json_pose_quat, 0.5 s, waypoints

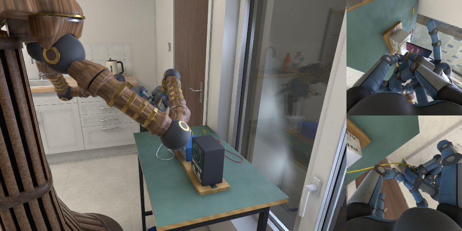R 609 34 977, 10 64 -76, 6 76 65, 2, tips 0 -11 163, 115 0 177, 0 11 163, -116 0 177. L 584 36 981, 44 -72 -54, 89 28 36, 0, tips 0 -33 117, 11 0 179, 0 6 154, -9 1 178. Base. Camera -67 -1021 1369, 57 75 -33, 80 -60 0
{"right": {"position": [0.609, 0.034, 0.977], "rotation": [0.035, 0.046, 0.938, 0.343], "gripper": 0.002, "thumb": [0.000, -0.011, 0.163], "index": [0.115, 0.000, 0.177], "middle": [0.000, 0.011, 0.163], "ring": [-0.116, 0.000, 0.177]}, "left": {"position": [0.584, 0.036, 0.981], "rotation": [0.460, 0.585, 0.654, -0.136], "gripper": 0.000, "thumb": [0.000, -0.033, 0.117], "index": [0.011, 0.000, 0.179], "middle": [0.000, 0.006, 0.154], "ring": [-0.009, 0.001, 0.178]}, "base": [0.000, 0.000, 0.000]}

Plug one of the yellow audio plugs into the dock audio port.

{"right": {"position": [0.609, 0.035, 0.976], "gripper": 0.016, "thumb": [0.000, -0.020, 0.163], "index": [0.125, 0.000, 0.172], "middle": [0.000, 0.020, 0.163], "ring": [-0.124, 0.000, 0.172]}, "left": {"position": [0.585, 0.035, 0.982], "rotation": [0.461, 0.585, 0.654, -0.136], "thumb": [0.000, -0.034, 0.119], "index": [-0.002, 0.003, 0.172], "middle": [-0.001, 0.015, 0.147], "ring": [0.004, 0.001, 0.169]}}
